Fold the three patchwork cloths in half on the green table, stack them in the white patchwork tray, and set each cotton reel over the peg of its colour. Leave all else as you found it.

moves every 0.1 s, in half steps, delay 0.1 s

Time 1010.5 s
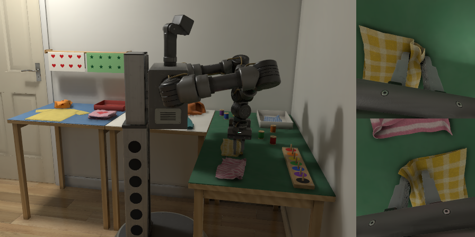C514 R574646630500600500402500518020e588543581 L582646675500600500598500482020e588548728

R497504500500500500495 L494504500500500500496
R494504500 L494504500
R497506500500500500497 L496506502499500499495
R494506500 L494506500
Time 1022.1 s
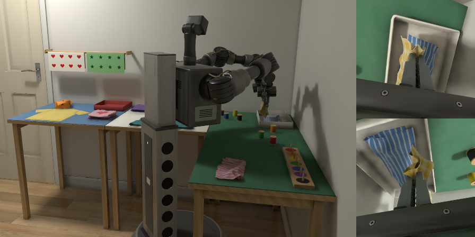C514 R638614763514590541402506519004e612541675 L646614807531592524594473479003e564540780

hold
hold
hold
hold
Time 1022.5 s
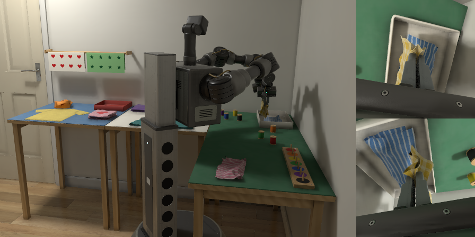C514 R638614763513590541402506519004e612541675 L646614807531592524594473479003e564540780

hold
hold
R500506500 L501506501
R500512500 L501512501
R500522500 L501522501
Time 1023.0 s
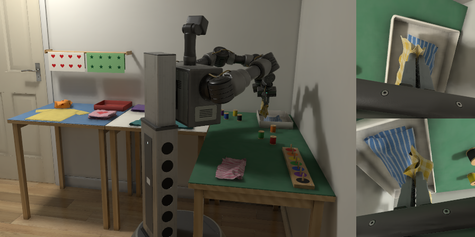C514 R638614763513590541402506519004e612542676 L646614807531592524594473479003e564540780

R503526500 L500526500
R503530500 L501530499
R503530500 L503530500500500497500
R503530500 L506530500
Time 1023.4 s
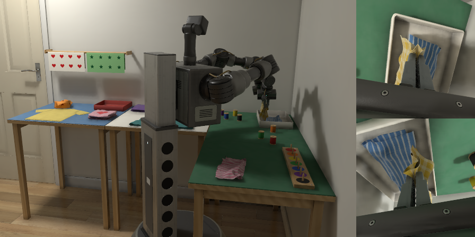C514 R639620764513590541402506519004e613546676 L646619807531592524594473479003e564544781

R508528500 L506530500
R511528499503500500500 L513528498503500497500
R515526498 L515526498504500496500
R520522496e505512497 L520524496502500494500
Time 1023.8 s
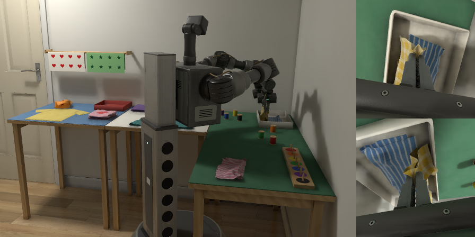C514 R640625764513590541402506519004e614550676 L648625807533591525594472479003e565548781

R521520495501502499500 L521522495502502494500
R522520496 L522520496502500494500
R522520496503500497500 L522520496502500494500
R524520494 L524520494502500494500
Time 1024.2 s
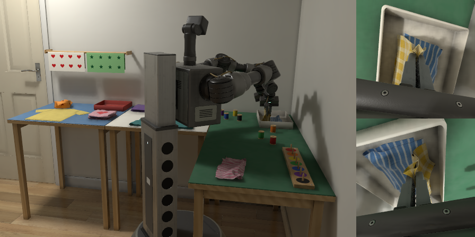C514 R644629763514590542402506519004e615553676 L652629806536589526592469478003e567552779

R524520494 L524520497502500494500
R522520496503500500500 L522520496504502493500
R522520496 L521520497504500493500
R524520494 L521518497504500493500
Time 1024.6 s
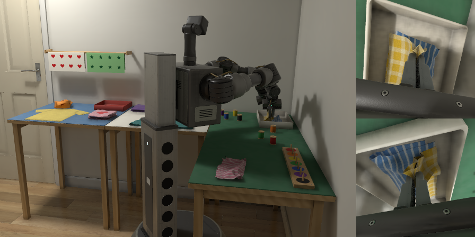C514 R648633762515589544402507519004e616556675 L656633805540587527591465477003e569556777

R524520494501500499500 L525520496502500494500
R524518497503500497500 L525518496502500494500
R525516496 L525518496502500494500
R527516494501502499500 L524516497502500494500
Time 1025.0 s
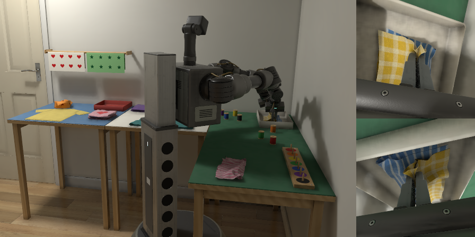C514 R652637761515588544402507519004e616559675 L660636804543586528590463477003e571560774

R524514494501502499500 L525514496502502491500
R520512496 L521512497
R515508498501500499500 L515508498501500496500
L508504500
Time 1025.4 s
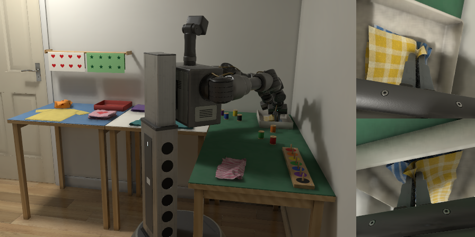C514 R657640761516588545402508520004e616563676 L665639803547583529588459476003e574565770

L503502500501500499500
hold
hold
hold
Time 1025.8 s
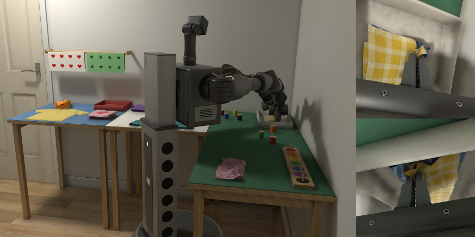C514 R658640760516588545402508520004e616564675 L666640803548583529588458476003e574566770

R506498500501500499510 L506498500501500499509
R511496499503500497532 L510496498500500497533
R518492498505500497500 L517494496500500494500
R521488497507500495525 L521490495501500493540
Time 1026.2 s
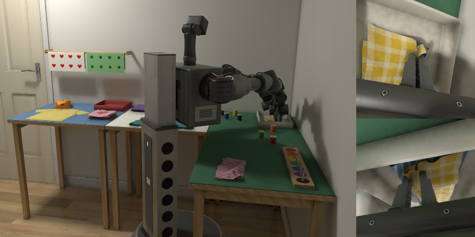C514 R659640760517587546402509520030e616564675 L667640803549582529587457476011e574566769

R524488497507502493500 L525488496502502491530
R522488496508502491500 L524488494501502490500
R522486496508502491500 L521486497501502487500
R518482498507500493500 L517484499501500490500
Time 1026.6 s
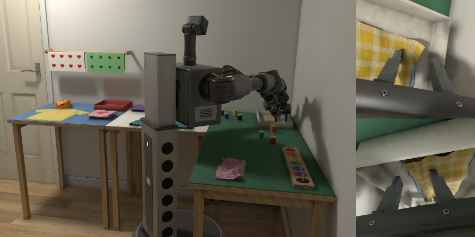C514 R663638760521584549403512521048e619563672 L671638802553580529585453475048e575567767

R510478498504500496500 L511478499501500493500
R503476500 L504476498
R499474499 L499472499
R497474500 L497472500
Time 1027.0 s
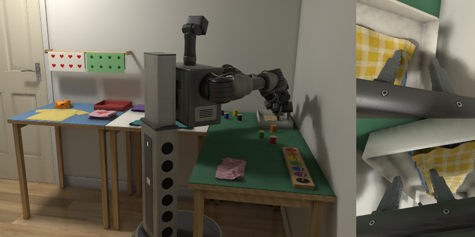C514 R666634759524582552403515522048e621560669 L673634802557577530582449474048e574564769

R497472500 L496474502
R494474500499500501500 L496474502500500503500
R492476500 L494476500
R490476502499500501500e495474503 L490476499500500503500
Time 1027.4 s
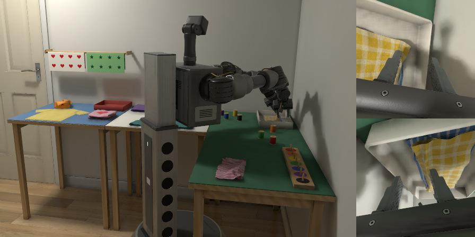C514 R665629759524582552403514522048e621556668 L672629802556577530583450475048e574561770

R489478501497500503500 L486478501500500503500
R485480502 L485478502499500504500
R482480502496498504500 L483482504499500504500
R482482502 L483480504499500504500
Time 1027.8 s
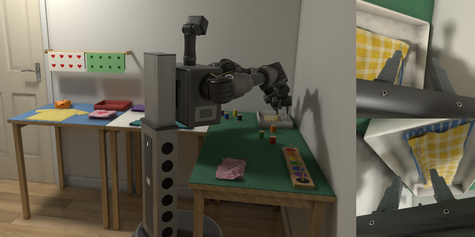C514 R662625760523583551403513521048e620552669 L670625803555578529584451475048e572556773

R485480502497500503500 L482480502500498506500
R482480502497500503500 L483480501500498506500
R482480502496500504500 L482480502500498506500
R482482502 L482482502499500504500
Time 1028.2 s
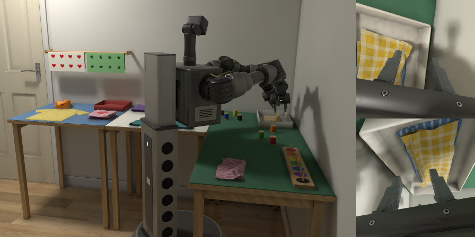C514 R659621760520585549403511521048e619549670 L667621803552580530585454475048e570552775

R483482504497500503500 L482482502499500504500
R482480502497500503503 L483480504499500504500
R482480502496498504500 L485480502500500506500
R483482501 L482482502
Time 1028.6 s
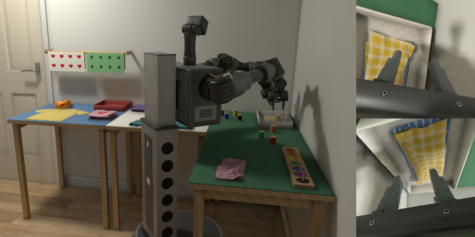C514 R656617761518586547403510520051e617546671 L664617804549582530587456476048e569548776

R487486502496500502500 L486486501500500503500
R490488502 L489488503500498503500
R493492502499500501500
hold
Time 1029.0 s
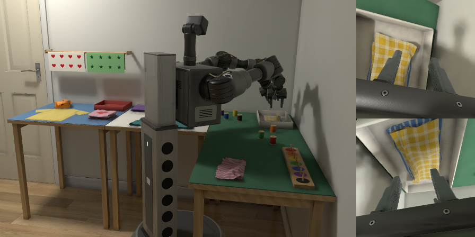C514 R653615762517587546402509520051e616545672 L661615805547583530588458476048e568546777

hold
hold
hold
R501506501501500499494 L503506497499500499497
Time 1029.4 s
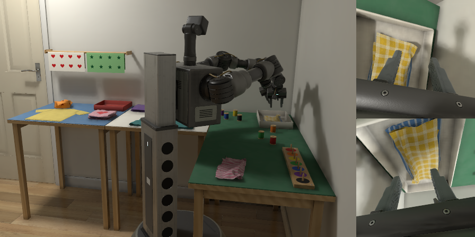C514 R653615761516587546402508520051e616545672 L661615804547583530588459476048e568546777

R507514501501500499485 L507512493
R513524503503500497500 L511522488499502499500
R516528506503500497491 L512526487499502499480
R517530507504500498500 L513530488
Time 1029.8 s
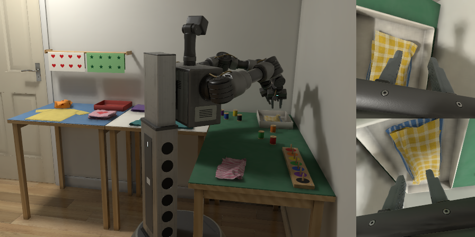C514 R655618762518587547402509520029e616548673 L662618803548583529587458476038e569549776

R517530507504500498491 L515528486499500499486
R519530506505500497500 L515530484499500499500
R516532506504500496491 L515528484498500496492
R519532506504500496500 L513530485
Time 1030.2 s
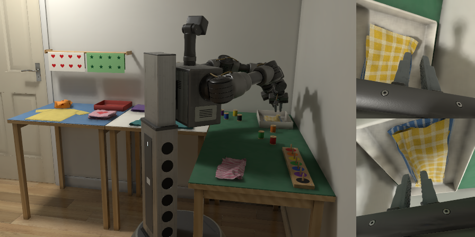C514 R658624763519585549402510520011e617554674 L665623800549583528587457476011e571553774

R517532507503500497493 L515530486499502499491
R515532508504500498500 L515530486499502499500
R513532506504502498500 L512534487499502499500
R510532504 L508534491
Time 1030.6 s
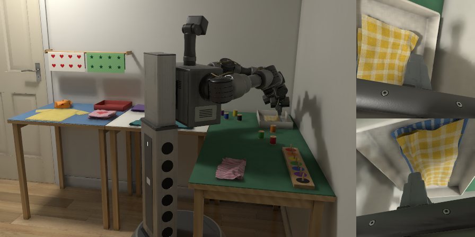C514 R661630765520584551403511520000e616560675 L668629798550582527586456476000e573558771

R506534502501500499500 L505534491
R503528503 L502526494
R500520503 L500520497
R500508503
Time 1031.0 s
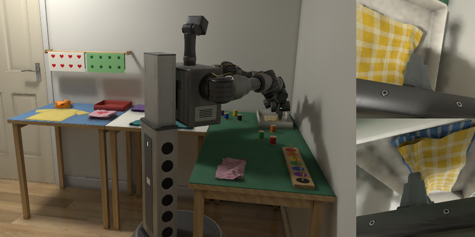C514 R663636765521583552403512520000e614565677 L669635796550582527586455476000e574562769

hold
hold
R500500497
hold
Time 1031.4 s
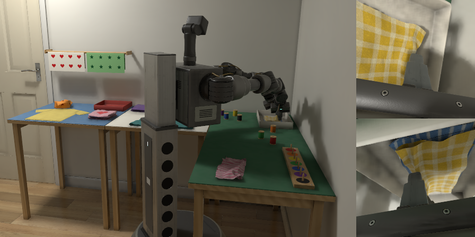C514 R663636766521583552403512520000e614565677 L669636796550582527586455476000e574563769

L500500500
hold
hold
R499504501 L500502500
R499506501 L500506500
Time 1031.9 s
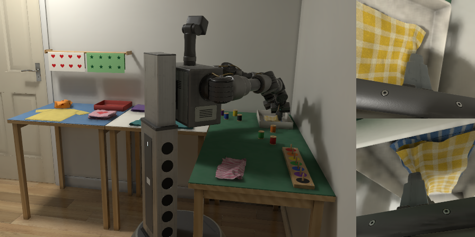C514 R663637765521583552403512521000e614565677 L669636796550582527586455476000e574563769

R499510501 L500510500500500497500
R500508500 L500510500
R499510499 L497510500
R497510500 L497510500
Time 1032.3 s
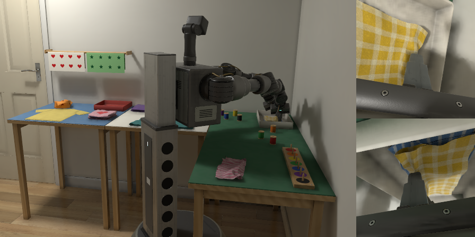C514 R662638766521583552403512520000e614567677 L669638796551582527585454476000e573564770

R497510500 L496512499
R496510502 L496512499
R494510500 L494510500
R494510500 L496510502
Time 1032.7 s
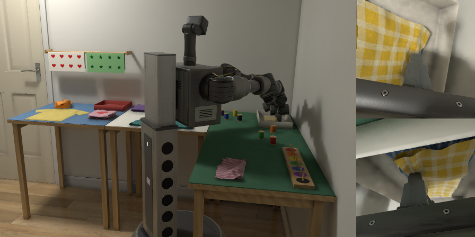C514 R662640766521583552403512521000e614568677 L668640796551582527585454476000e573565771

R494510500 L496510502
R497508500 L497510500
R497506500 L497506500
L497504500
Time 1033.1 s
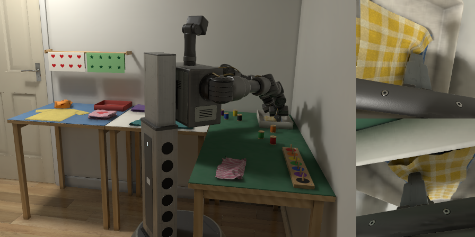C514 R661642766521583552403512521000e614569677 L667642797551582527585454476000e573566772

hold
R500500500
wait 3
R500492500 L500492500
R500480500500500500510 L501484499501500501510
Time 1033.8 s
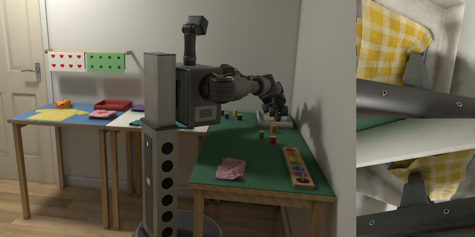C514 R661642766521583552403512521000e614569677 L667642797551582527585454476000e572566773

R501466499500500500508 L501470499501500501508
R498458496500500500510 L501462499501500501510
R497454495e516458488 L497456500
R494454495500500500513e513456485 L496454502499498501513
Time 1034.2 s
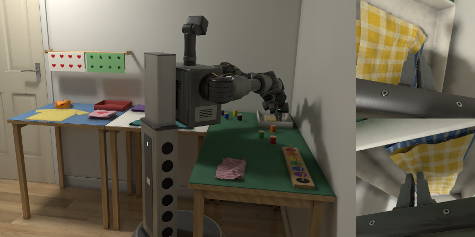C514 R661635765521583552403512521006e616563675 L667635796551582527586455475010e572561773

R491456492499500501500e509456487 L490454502499498504500
R487458491496500504509 L489456503499500504509
R484460488493500505500 L483458504499500507500
R479460487493500505509 L482460505499500507509
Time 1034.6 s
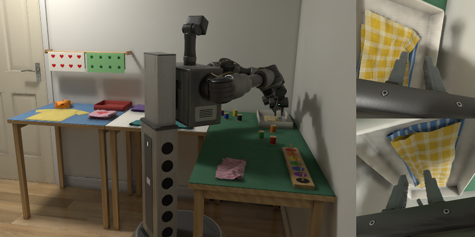C514 R659628764520584551403511521028e617557673 L665628797549583527587457476028e572557773

R479462487495500503500 L479462505499498507500
R478460486495500503509 L479462505499498507509
R478462486493500505500 L480462504
R478462489493500505504 L482462505500500506504
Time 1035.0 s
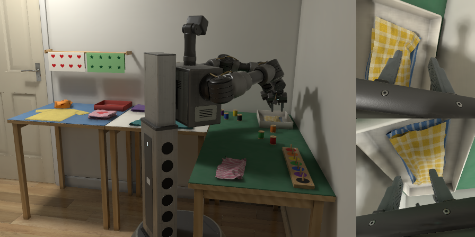C514 R654620761518587547403509520046e617548672 L661620798545585527589461477046e570549775

R482468490495498503500 L483470507500500506500
R487478491496498502500 L489478503499500504500
L494488500
hold
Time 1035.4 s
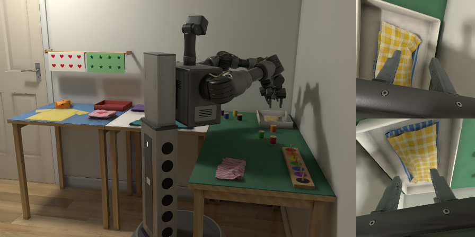C514 R652615760516588544402508519050e617544671 L659615799542587527590463478050e569546775

hold
hold
R489498485496496499500 L487498488497496503500
R478498467491490498500 L472498475493490505500
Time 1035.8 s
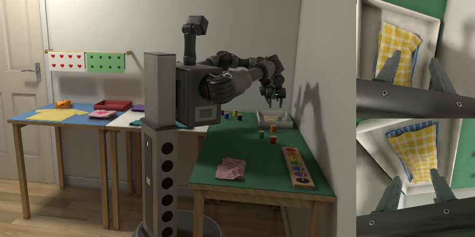C514 R651615759516588544402508519050e617543670 L658615798542587526590463478050e569545775

R464494447487482497500e518458462 L454496459488484508500
R456494435484478497500 L442494448486482509500e481472518
R453494426481474497500 L437494441484480512500e478470515
R453496423481474497500 L434494439484480512500
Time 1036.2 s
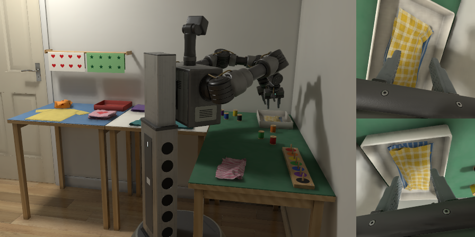C514 R644614748513592537401512505050e621535663 L648614790534591523594467491050e565541779

R457498422480474496500 L435496437484480512500
R460500422480474496500 L438498437484480512500e485476508
R466502421480474498500 L441500437485482511500e486470504
R470504422482474500500 L445502438486482509500e489466498
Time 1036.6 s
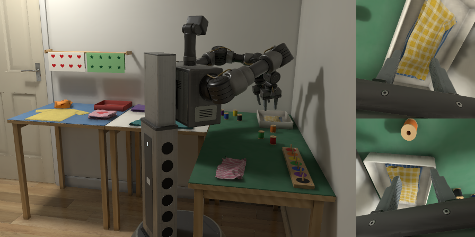C514 R636614733510596527402514486050e623528655 L637614778525595518596474507050e562536781

R477506429484472499500 L453504439488482508500e493476496
R482508436486470501497 L460506446491480508500e497480492
R485510439486470501500 L461506447492478506500e499480489
R489510440486472501500 L463506448492478506497e502478486
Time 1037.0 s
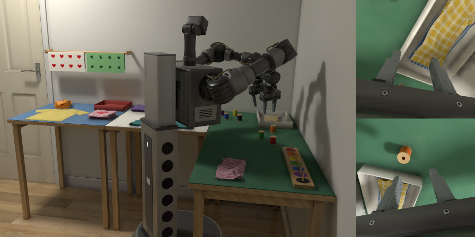C514 R632615721505598520407512466047e624524648 L628614767519597514595479521050e561532780

R491512441487474499500 L461508441492476506500e503486487
R493512445489476501500 L461508436492476506500e506492487
R496512451492478500500 L459510429492476506500e507490483
R498510458492480500500 L457512427492476506500e507486480
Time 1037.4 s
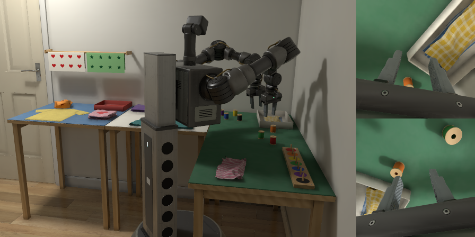C514 R630617711503599513413509452047e625523645 L622616757514598512592483535047e561530778

R498508460492482500500 L456512426492476506500e509492481
R496506459492482500500 L455512425492474506500e510502485
R496508459492484500500 L455512425492474506500e512502484
R498510460492484500497 L455512425492474506497e511490475
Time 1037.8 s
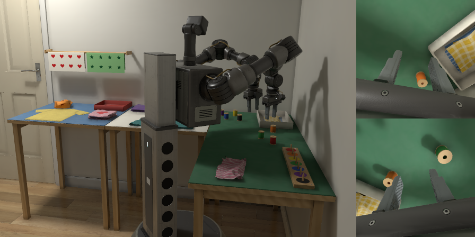C514 R630619703501600509419506441047e626522641 L613618743508599509586488550047e563528774

R498510460492482500500 L455512425492474506497e511490475
R496508459493482502500 L456512423492474506500e514500478
R496508459494482500500 L456512423489474506500e516510482
R498508463493484499500 L457512427489476506500e516514482
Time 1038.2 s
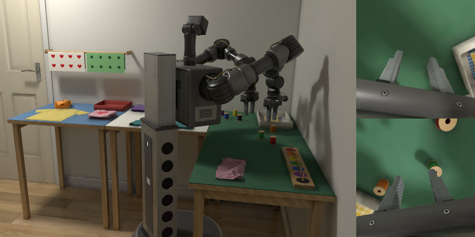C514 R629621695500600503428502431044e627520637 L603621727503600504575495566044e566528769

R498506469493486499500 L465508440493480505500
R497504479494490500500 L473506458496486504500
R498502487 L486502477497492503500
hold
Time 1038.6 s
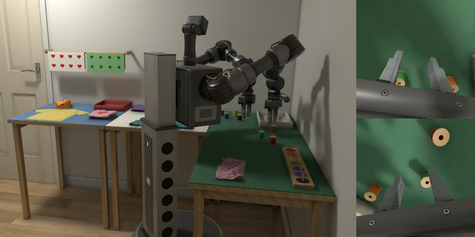C514 R629622690500600500433500426044e627520636 L598622718500600501567500574044e568530766

hold
L500500500
hold
B500500498
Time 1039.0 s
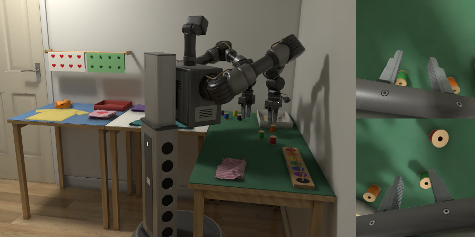C514 R629622690500600500433500426044e627520636 L598622718499600500567500574044e568530766

B499500492
B497500482
B495500473
R500500494 B494500465
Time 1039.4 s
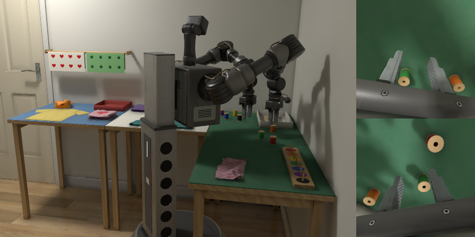C514 R629622683500600500429500430044e625520629 L600622713499600500571500571044e573530762

B493500458
B492500449
L500500497 B490501442
R500498497 B489501435
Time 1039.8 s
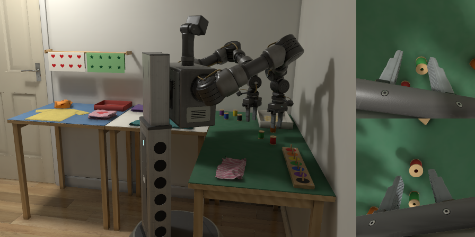C514 R628622666500600500421500439044e619520616 L603622699499600500579500561044e580530754

B488501431
B488501425
B488501423
B487501419
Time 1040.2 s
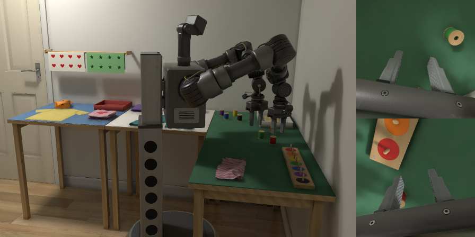C514 R620622633500600500409500459044e597520585 L603622672500600501591500541044e596530728

R500500500 B486501415
B487501417
L499498499 B487501417
B487501418
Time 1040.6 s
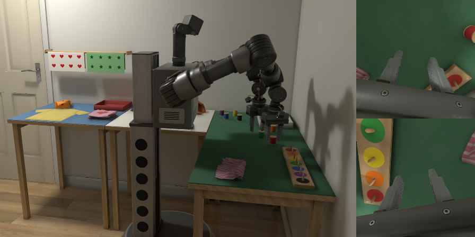C514 R607622607500600500402500480044e577520567 L598622648500600501598500520044e603530708

B487501421
B488502424
B489501429
B490501434
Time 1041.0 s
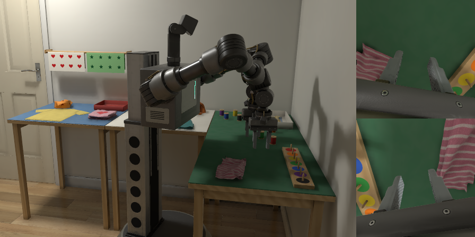C514 R587622583500600500400500503044e548520551 L588622625500600501600500497044e605530682

B491501441
L503500503 B493501448
R500500503 B494501457
B495501465
